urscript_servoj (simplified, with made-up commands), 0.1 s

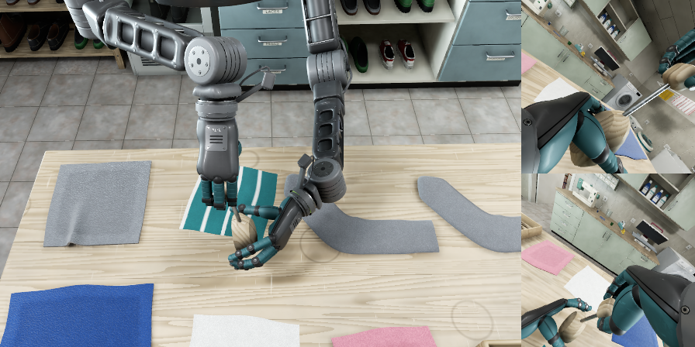R joints 97 -3 -84 46 -119 77 -125, 714 47 281, 0 -1 -100, 100 -8 0, 31, tips 15 22 125, 21 68 125, 4 68 125, -13 66 121. L joints 38 9 -16 61 88 -46 11, 713 47 126, -1 -98 -19, -100 1 0, 96, tips 15 11 123, 21 -104 125, 4 -105 125, -13 -105 122. Torso joints 540. Base. Camera 1162 93 932, -59 1 -80, 4 100 -2
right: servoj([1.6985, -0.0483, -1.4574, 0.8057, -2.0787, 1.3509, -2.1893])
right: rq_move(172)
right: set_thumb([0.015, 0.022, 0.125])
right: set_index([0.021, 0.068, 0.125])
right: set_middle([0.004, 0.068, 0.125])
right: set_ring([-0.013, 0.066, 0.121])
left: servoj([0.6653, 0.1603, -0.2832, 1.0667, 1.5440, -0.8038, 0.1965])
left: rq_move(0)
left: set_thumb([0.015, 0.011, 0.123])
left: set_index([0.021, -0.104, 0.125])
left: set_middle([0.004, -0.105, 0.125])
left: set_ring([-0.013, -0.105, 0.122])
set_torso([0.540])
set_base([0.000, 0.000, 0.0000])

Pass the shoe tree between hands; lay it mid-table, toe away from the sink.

right: servoj([1.6991, -0.0486, -1.4567, 0.8044, -2.0783, 1.3507, -2.1901])
right: rq_move(212)
right: set_thumb([0.016, 0.039, 0.121])
right: set_index([0.021, 0.059, 0.123])
right: set_middle([0.004, 0.064, 0.123])
right: set_ring([-0.012, 0.065, 0.121])
left: servoj([0.6660, 0.1604, -0.2830, 1.0658, 1.5445, -0.8044, 0.1960])
left: rq_move(12)
left: set_thumb([0.015, 0.007, 0.124])
left: set_index([0.021, -0.097, 0.126])
left: set_middle([0.004, -0.100, 0.125])
left: set_ring([-0.013, -0.100, 0.122])
set_base([0.000, 0.000, -0.0002])
